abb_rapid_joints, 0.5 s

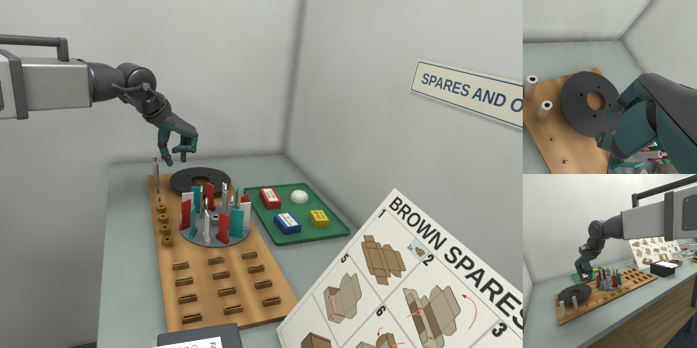R joints -14 87 83 0 -51 0, 691 182 968, -3 -1 -100, 97 26 -3, 8, tips 15 28 122, 15 67 123, 6 37 86, -9 32 78, -18 32 70. Torso joints 705. Base. Camera 439 -605 1335, 49 76 -43, 86 -50 9
MoveAbsJ [-14.4,86.6,83.0,0.2,-51.5,-0.5], vmax, fine, tool0;
g_MoveTo 8.4;
Set_thumb [14.6,28.3,122.1];
Set_index [15.2,67.1,122.8];
Set_middle [6.3,36.5,86.4];
Set_ring [-8.5,31.7,78.2];
Set_little [-18.2,32.3,70.3];
Set_torso [705.2];
Set_base [0.0,0.0,0.0];

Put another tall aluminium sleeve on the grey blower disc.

MoveAbsJ [-22.7,85.5,73.8,-6.7,-51.0,12.0], vmax, fine, tool0;
g_MoveTo 8.7;
Set_thumb [14.4,28.6,122.1];
Set_index [15.2,67.3,122.7];
Set_middle [5.7,36.0,86.9];
Set_ring [-8.5,31.4,77.4];
Set_little [-17.8,32.4,70.6];
